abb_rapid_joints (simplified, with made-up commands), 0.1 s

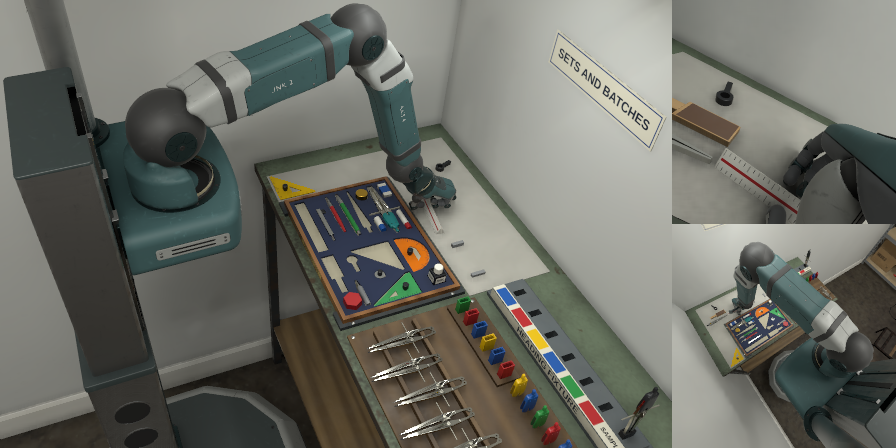R joints -12 74 89 -20 25, 639 146 816, -1 26 -97, 99 -14 -5, 14, tips 18 25 106, 18 64 105, 6 44 74. Torso joints 808. Base. Camera -34 -840 1893, 29 66 -70, 93 -38 3
MoveAbsJ [-11.5,74.4,88.5,-19.6,24.9], v10, fine, tool0;
g_MoveTo 13.8;
Set_thumb [17.6,25.2,105.5];
Set_index [18.1,64.2,105.2];
Set_middle [5.8,43.8,74.3];
Set_torso [807.6];
Set_base [0.0,0.0,0.0];

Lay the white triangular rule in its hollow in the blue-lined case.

MoveAbsJ [-11.8,75.5,87.8,-19.0,25.3], v80, fine, tool0;
g_MoveTo 8.1;
Set_thumb [17.6,30.2,105.5];
Set_index [18.1,61.9,106.3];
Set_middle [5.8,43.8,71.5];
Set_base [-0.1,0.0,0.0];
